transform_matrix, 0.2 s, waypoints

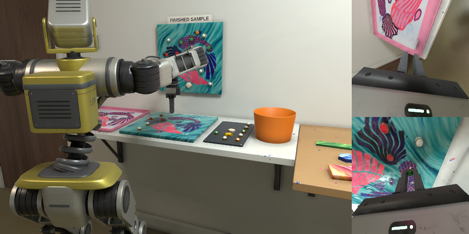R 559 -253 58, 1 0 -100, 100 1 1, 16. L 445 282 131, 54 -20 -82, -77 28 -57, 14. Base. Camera -869 -394 416, 96 8 -27, 8 -100 -2
right matrix: -0.011 1.000 0.005 0.559 1.000 0.011 0.003 -0.253 0.003 0.005 -1.000 0.058; gripper: 0.016
left matrix: -0.340 -0.771 0.539 0.445 -0.941 0.277 -0.197 0.282 0.003 -0.574 -0.819 0.131; gripper: 0.014
base: 0.000 0.000 0.000

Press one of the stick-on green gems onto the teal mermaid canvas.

right matrix: -0.011 1.000 0.004 0.559 1.000 0.011 0.000 -0.253 0.000 0.004 -1.000 0.035; gripper: 0.000
left matrix: -0.340 -0.771 0.539 0.445 -0.941 0.277 -0.197 0.282 0.002 -0.574 -0.819 0.131
